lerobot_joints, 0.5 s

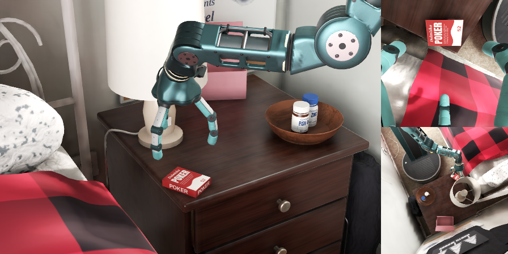R joints -47 20 71 -32 -66 -124, 432 298 657, 0 0 -100, -100 4 0, 125, tips 0 -71 153, 61 35 153, -61 35 153. Torso joints 592. Camera -506 783 1248, 77 -42 -47, -49 -87 -2
{"j1.pos": -47.0, "j2.pos": 19.7, "j3.pos": 71.4, "j4.pos": -32.3, "j5.pos": -66.0, "j6.pos": -123.9, "grip.pos": 85, "thumb_x.pos": 0.0, "thumb_y.pos": -71.2, "thumb_z.pos": 152.6, "index_x.pos": 61.0, "index_y.pos": 35.2, "index_z.pos": 152.8, "middle_x.pos": -61.4, "middle_y.pos": 35.5, "middle_z.pos": 152.8, "t1.pos": 592.3}

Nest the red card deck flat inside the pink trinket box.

{"j1.pos": -47.0, "j2.pos": 19.5, "j3.pos": 72.6, "j4.pos": -32.0, "j5.pos": -66.8, "j6.pos": -124.5, "grip.pos": 85, "thumb_x.pos": 0.0, "thumb_y.pos": -70.8, "thumb_z.pos": 152.0, "index_x.pos": 61.5, "index_y.pos": 35.2, "index_z.pos": 152.7, "middle_x.pos": -61.4, "middle_y.pos": 36.2, "middle_z.pos": 152.7, "t1.pos": 542.2}
